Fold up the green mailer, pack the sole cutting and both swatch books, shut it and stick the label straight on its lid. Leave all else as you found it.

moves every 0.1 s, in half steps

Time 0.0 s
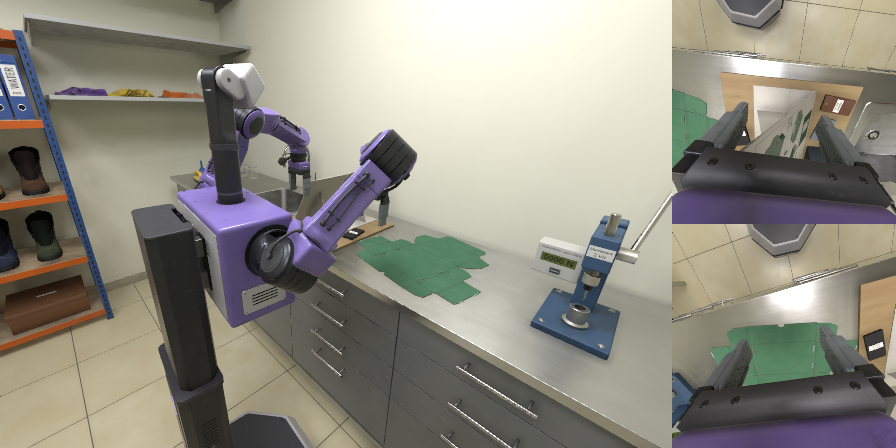C522 R530591483500600500438500578094e525526400 L463590558500600500438500578094e433513483

hold
Le491496505
Le477490514
Le465486520
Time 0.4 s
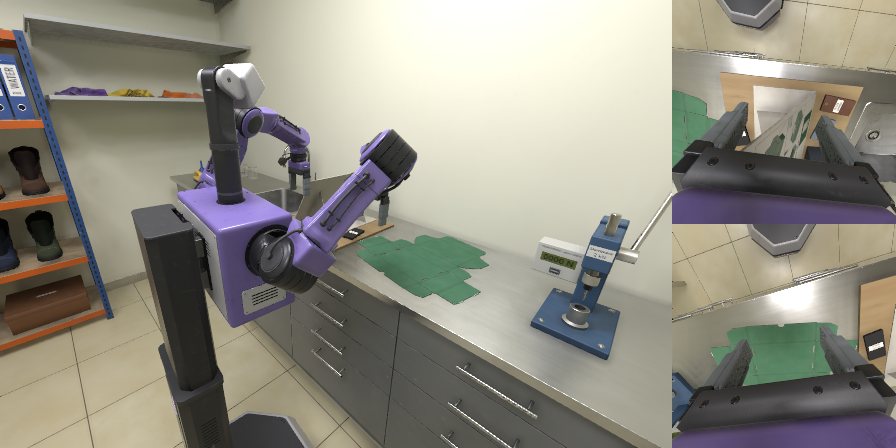C522 R530591483499600500438500578094e525526400 L463590558500600500438500578094e432512483

hold
hold
hold
hold
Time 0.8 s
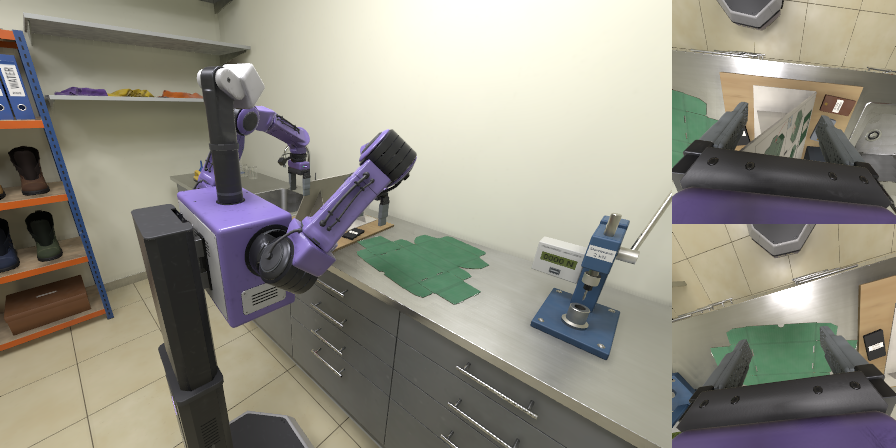C522 R530591483500600500438500578094e525526400 L463590558500600500438500578094e428511485

hold
B494500500
B480500499
B464500498
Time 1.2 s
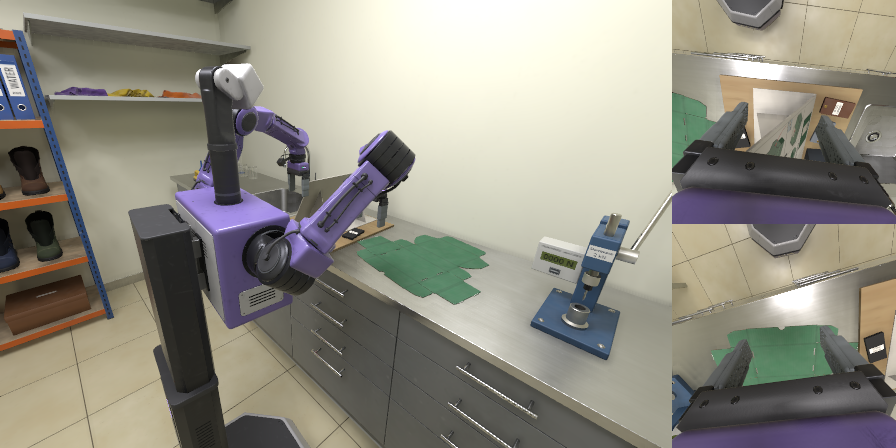C522 R527592481499600499438500579094e523526398 L461591556500600499438500579094e426511483

B453500497
B450500497
B454500497
B467500498
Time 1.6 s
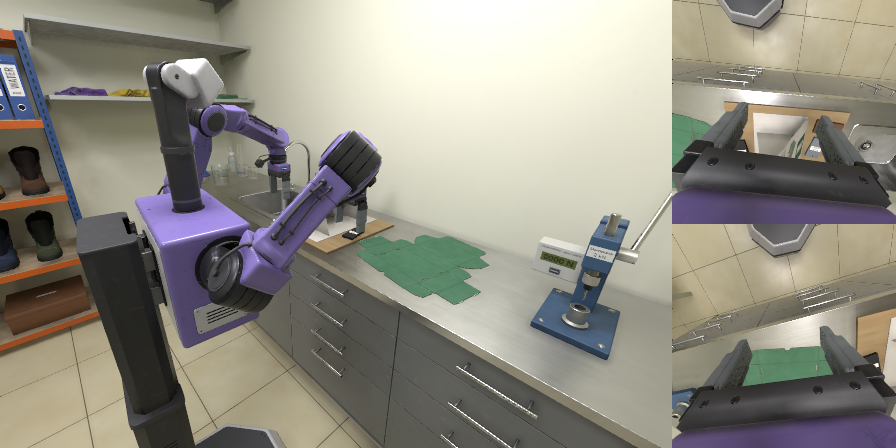C522 R510591466500600501439500579094e507526385 L443589541501600500439500579094e411511471

B484500499
B497500496
B502500488
B501500477
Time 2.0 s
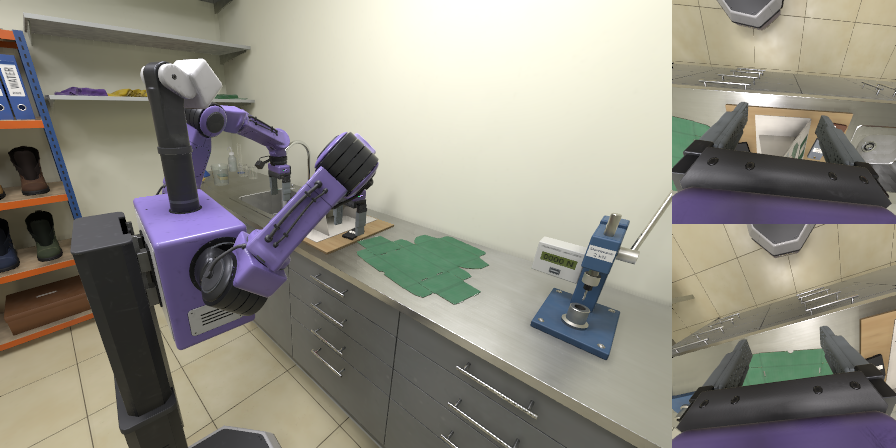C522 R511592464499600500440500580094e504526381 L447590541500600500441500580094e409511469

R498498495 B500500467
L497494492 B500500457
B500500449
R503500499 B500500441
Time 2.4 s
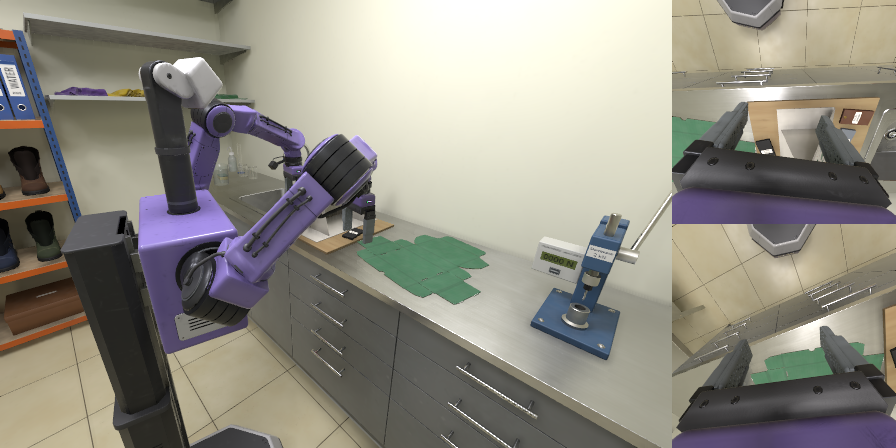C522 R517591449500600500451500587094e500526369 L464590533500600500451500587094e416511468

R504502500 L506502501 B500500435
B500500428
B500500424
B500500420
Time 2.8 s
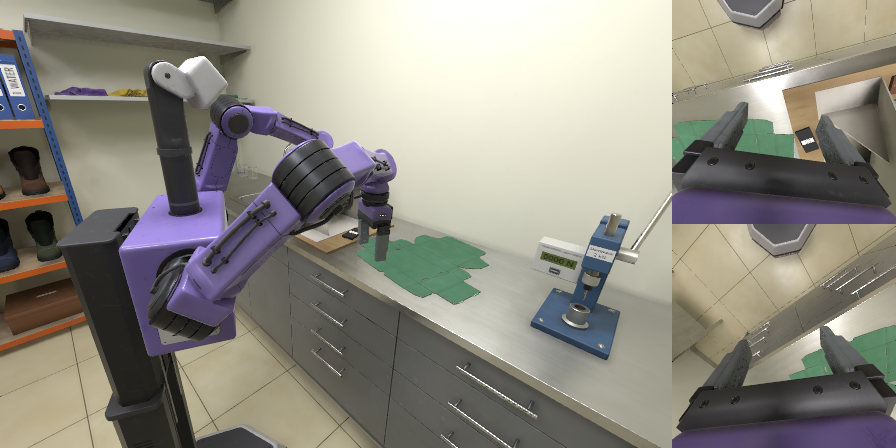C522 R525591424500600500471500596094e491526350 L490590518500600500471500596094e429511464

B500500418
R500500500 B500500416
B500500416
B500500417
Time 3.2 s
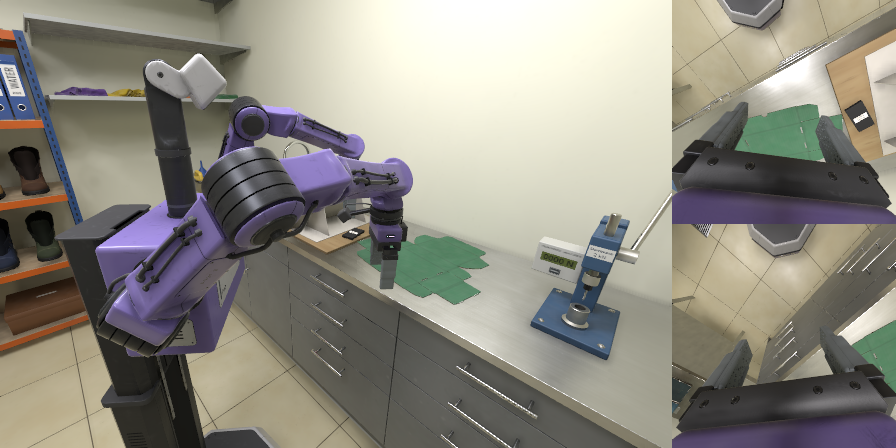C522 R526592398500600500492500600094e476526331 L513590497500600500492500600094e443511456

B500500420
B500500424
B500500429
B500500435
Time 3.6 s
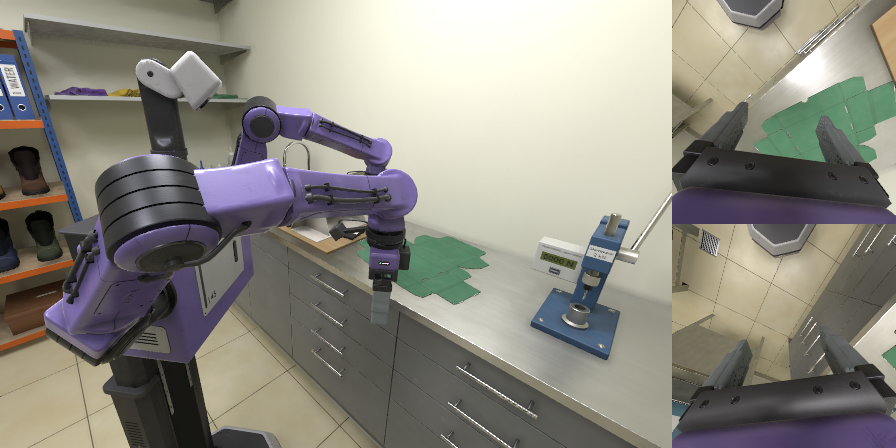C522 R521591368500600501517500599094e458526317 L532590467500600500517500599094e454511446

B500500442
L499500502 B500500451
B500500459
R501500503 B500500468
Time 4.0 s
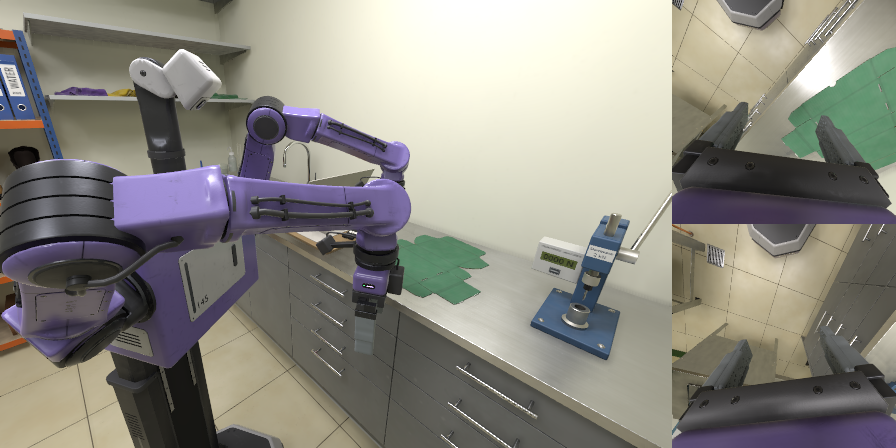C522 R514591352500600501530499595094e444526310 L539590449500600500530500595094e459511438

L498500504 B500500478
B500500489
R502500505 L500500504 B502500498
L500500504 B510500507
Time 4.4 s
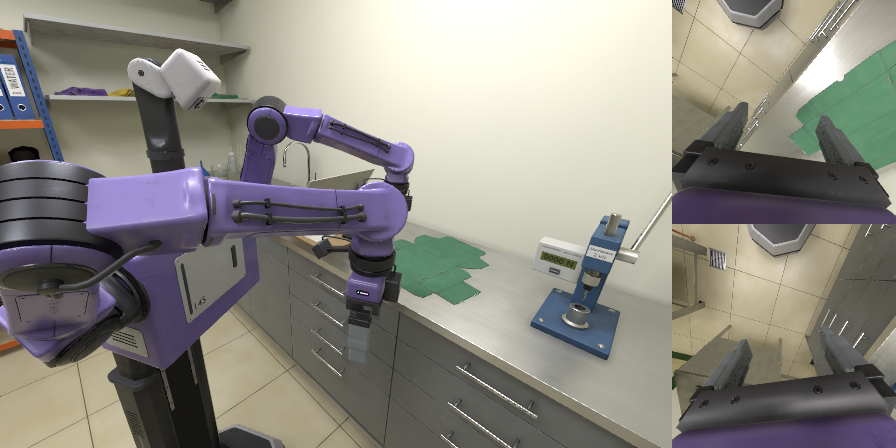C522 R513591349500600501533500594094e440526308 L541590445500600500533500594094e461511436

R501500503 B521500515
B533500523
L510506498 B543501529
R510504498 B552501535
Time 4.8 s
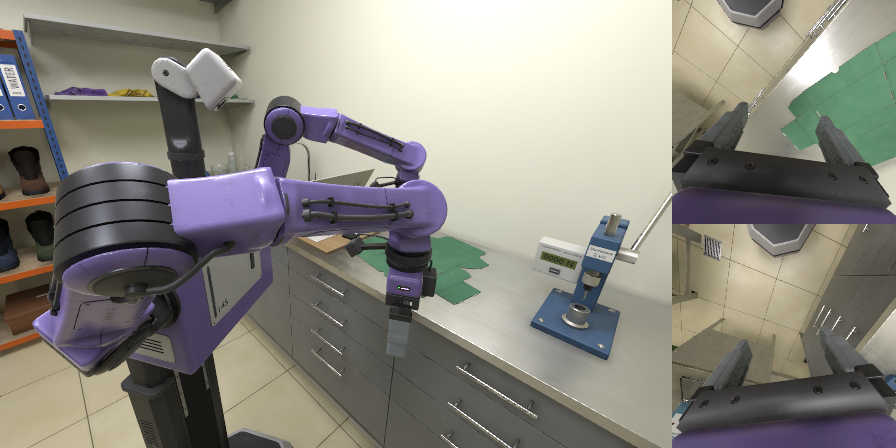C522 R531591352500600501526499596094e457526307 L551590450500600500526500596094e471511435

B559502539
R503500503 L501502503 B564502543
B567503546
B569503545
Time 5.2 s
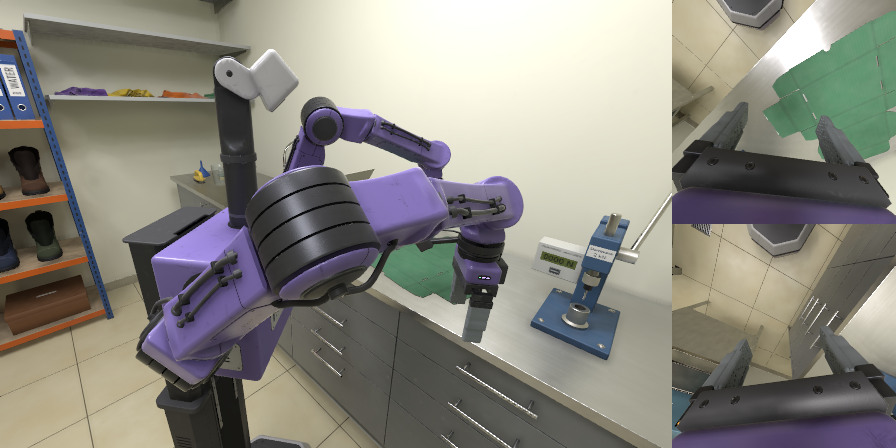C522 R563591361500600500514500599094e494526307 L570590461500600500514500599094e491511436

L501500503 B569503545
B567503543
B562503541
B556502535
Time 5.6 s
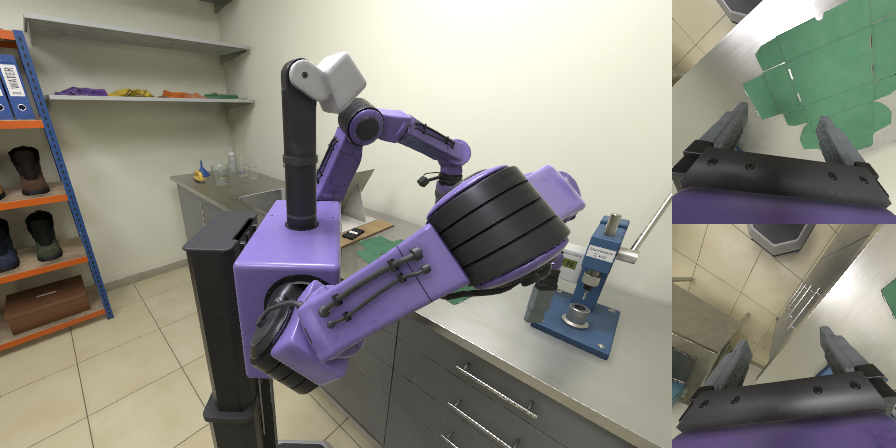C522 R594592375499600500501500600094e533526312 L589590475500600500501500600094e513511440

B548502530
B538501525
L496498498 B528501518
R493496497 L494498498 B517500510
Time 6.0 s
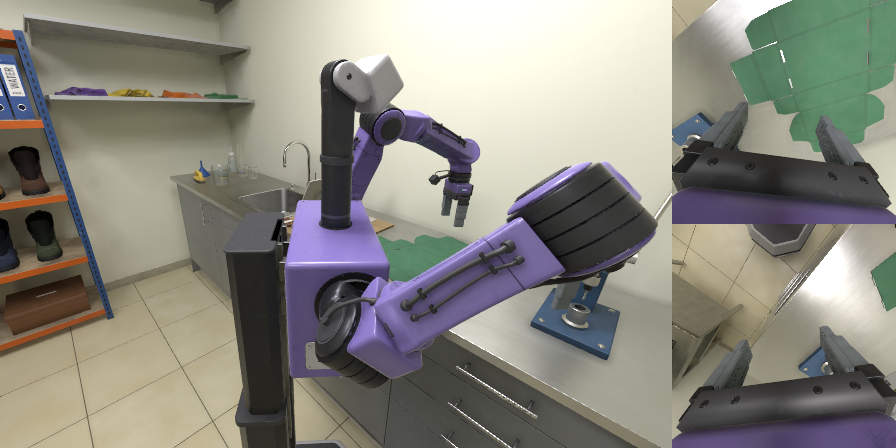C522 R610592383499600500495500600094e556526317 L598590483500600500495500600094e527511443

B507500505
B500500508
L494496498 B498500519
R497498501 L497498501 B499500533
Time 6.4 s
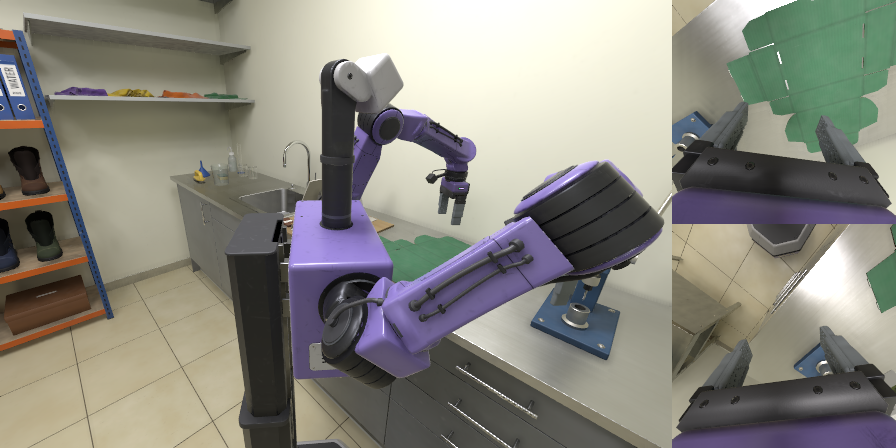C522 R609591386500600501491499600094e559526319 L595589486500600500491500600094e527511444

B499500544
R503502508 L501504507 B499500554
B498500563
B498500570
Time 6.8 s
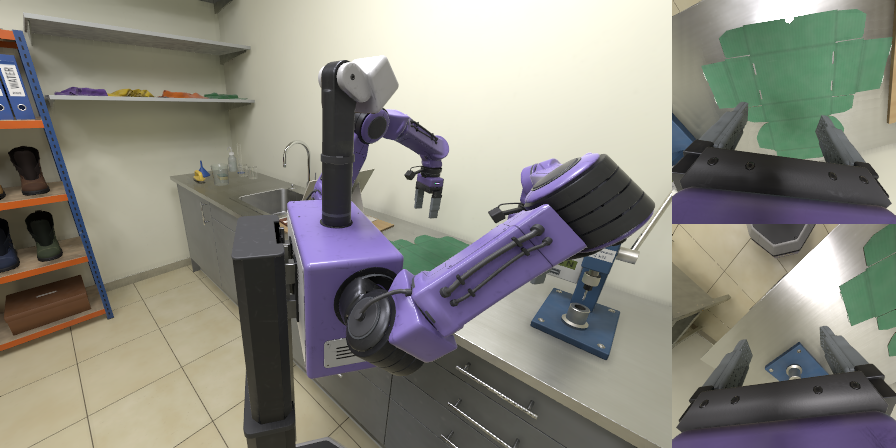C522 R609592407499600500475500597094e569526331 L578590503500600500475500597094e518511449

B498500575
R497498501 B498500579
L499500502 B498500581
B498500580
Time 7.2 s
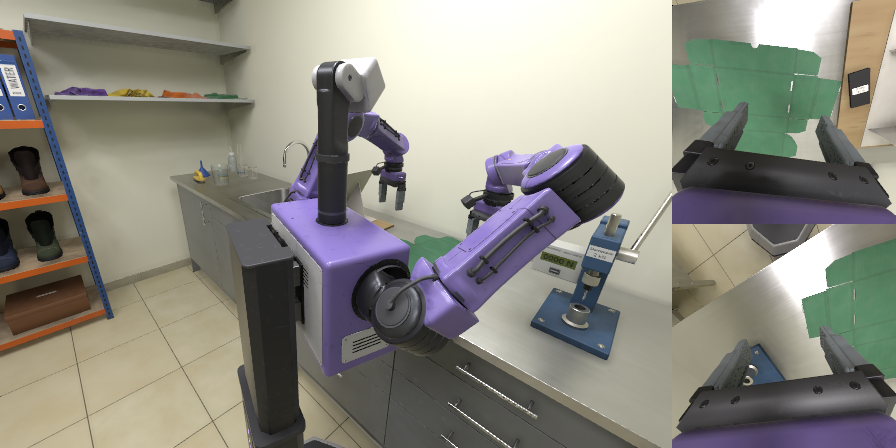C522 R601591435499600500454500589094e580526351 L549590520500600500454500589094e504511455

R500500500 B498500578
B498500574
L499498497 B498500568
B499500560
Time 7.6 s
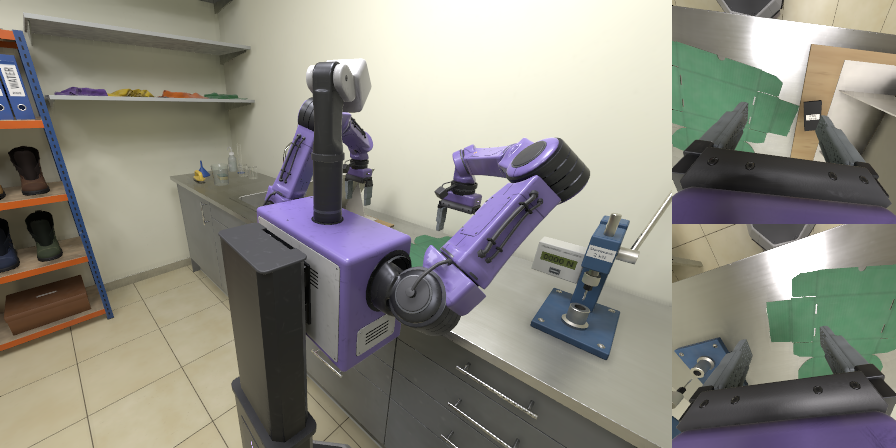C522 R589591457500600500436500577094e586526371 L520590530500600500436500577094e489511456

B499500551
B499500541
L504500500 B499500529
R502500496 L503498497 B499500517
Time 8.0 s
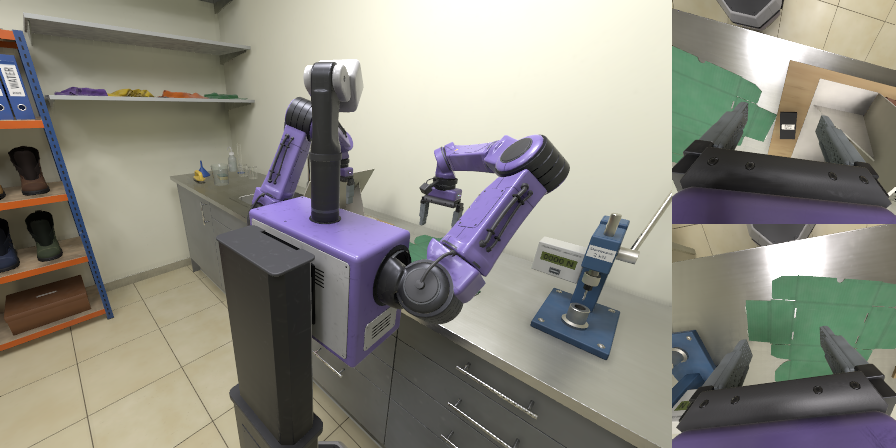C522 R581591467500600500428500570094e588526384 L505590533500600500428500570094e480511456

R502500494 L505498498
hold
R503500497
hold
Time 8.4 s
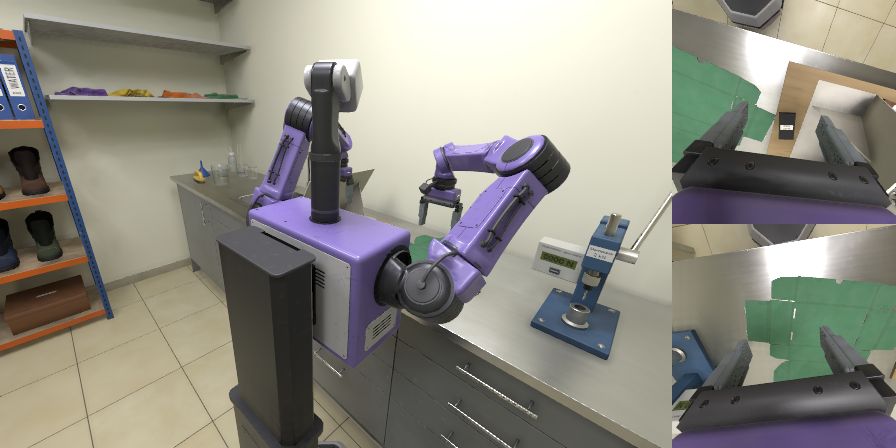C522 R581591468499600500428500569094e588526385 L504590532500600500428500569094e480511456

hold
hold
hold
hold
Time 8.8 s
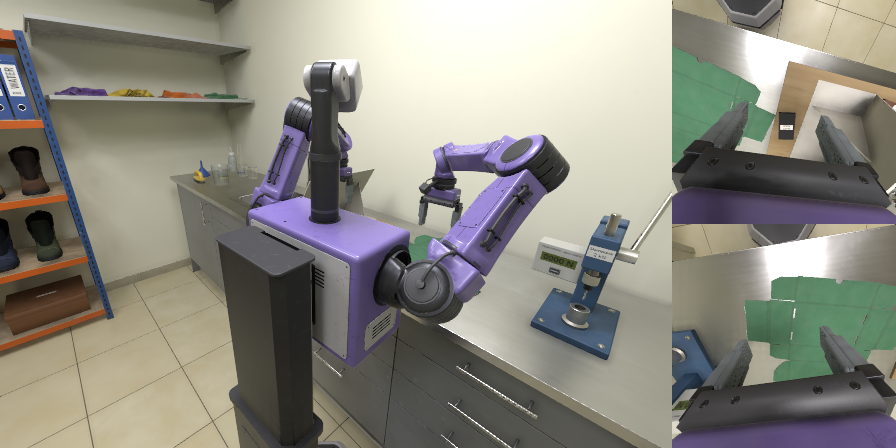C522 R581591468500600500428500569094e588526384 L504590533500600500428500569094e480511456

hold
hold
R503500499501502498500
R506502496503506497500
R512502492507510494500
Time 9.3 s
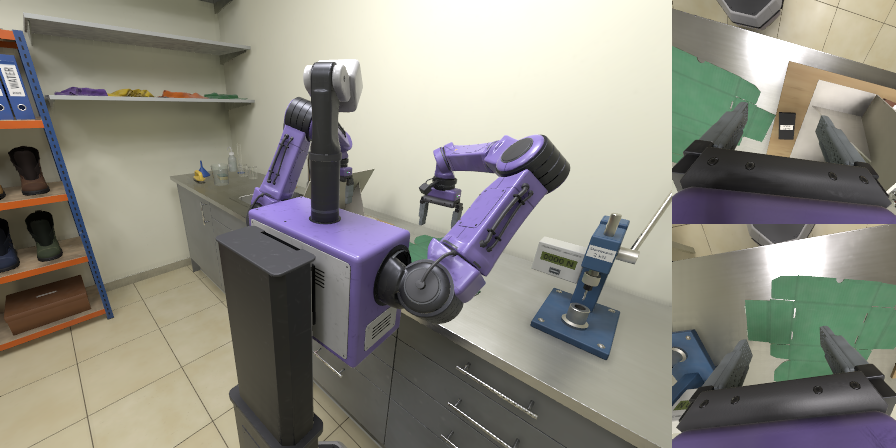C522 R581592468500600500428500570094e588526384 L504590533500600500428500569094e480511456

R517502490510514491500
R521502492514518487500
R525502498520522485500
R530500506527524483500e511500464
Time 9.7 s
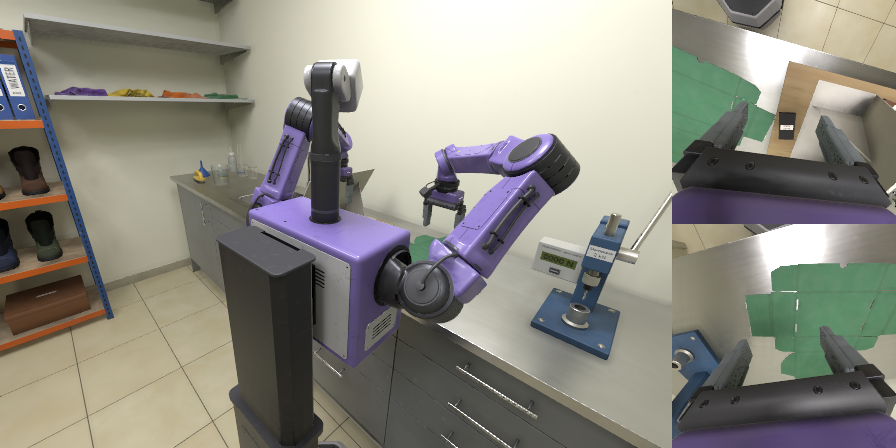C522 R584592466506600507435499576094e589525380 L504590533500600500428500569094e480511456

R534496517534526482500e514502462
R536490528541528481500e514504462
R533484538547528481500e513502464
R530474548555526483500
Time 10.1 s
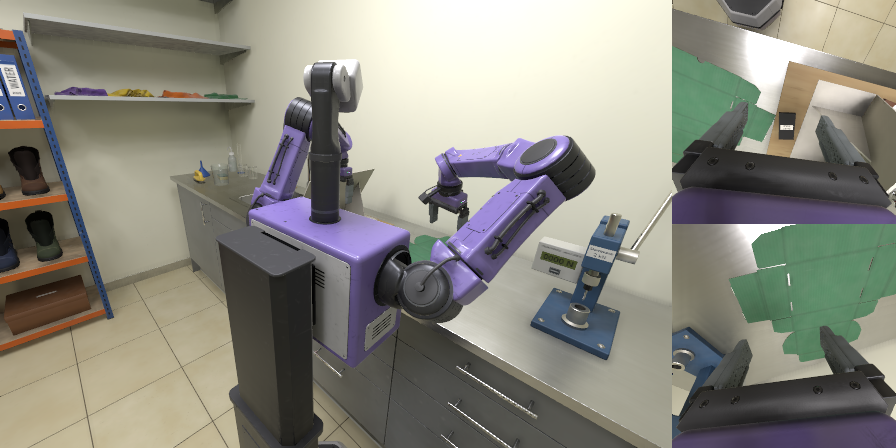C522 R590591470518595525446488584094e591525374 L504590533500600500428500569094e480511456

R520464554562524488500
R508454558569520493500
R492446560574514501500
R473438558576508511500e511508459
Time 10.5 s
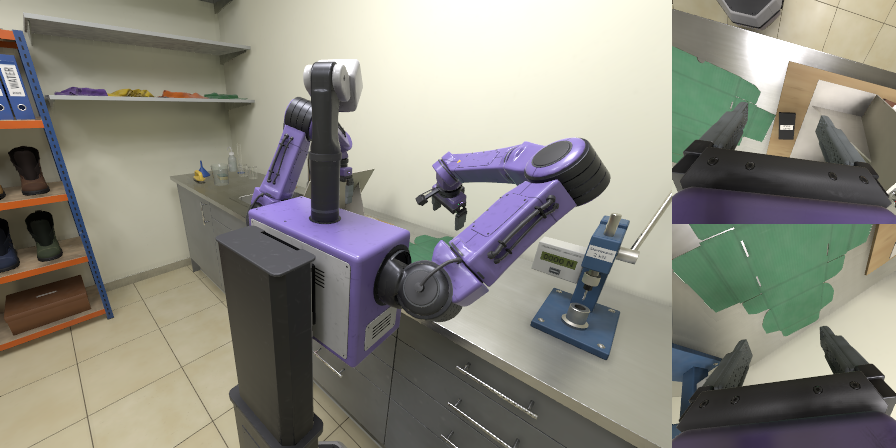C522 R592585479528580553455462581094e593526369 L504590533500600500428500569094e480511456

R454432556576500520500e510508461
R433426554576490526500e509508465
R414420552572478531500e509508474
R400418550565468537500e509508484
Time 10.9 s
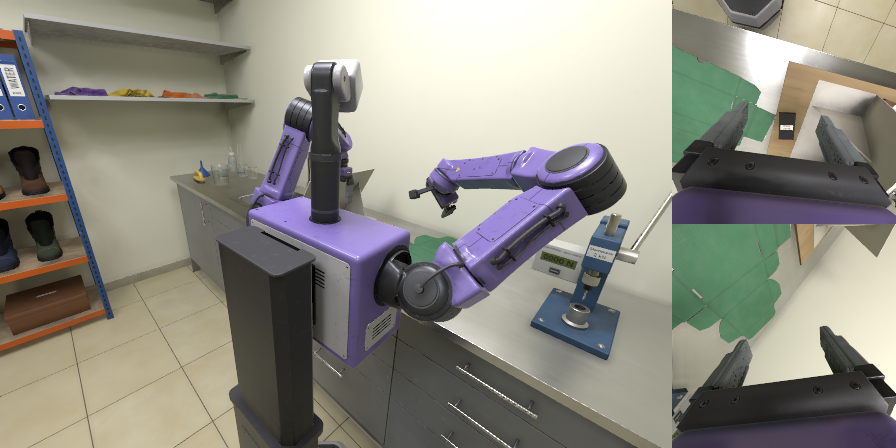C522 R583574488518554582461428557094e594527363 L504590533500600500428500569094e480511456

R386422547557456540500e508508497
R377432538544448539500e507508509
R369450526530438537500e507508518
R366472507514434534500e507508525
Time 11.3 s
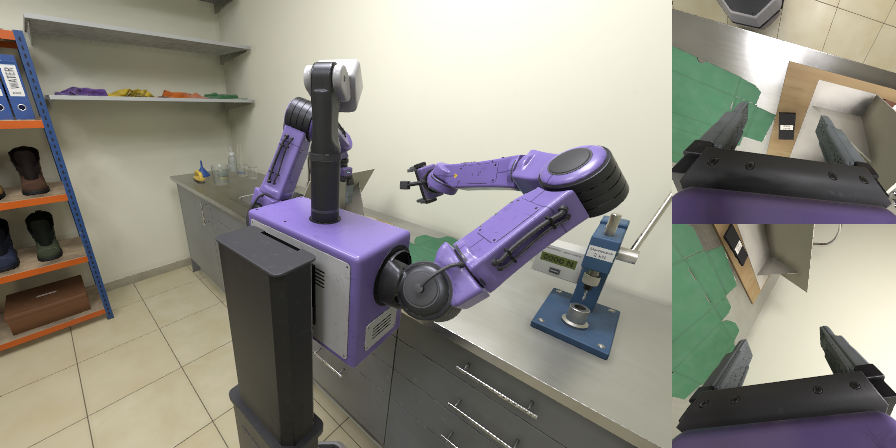C522 R565562494486531594468409525094e595528364 L504590533500600500428500569094e480511456

R370500488496430529500e508510527
R381528468480432522500e507510529
R397556451464436513500e505510528
R420580439450444505500e505510528
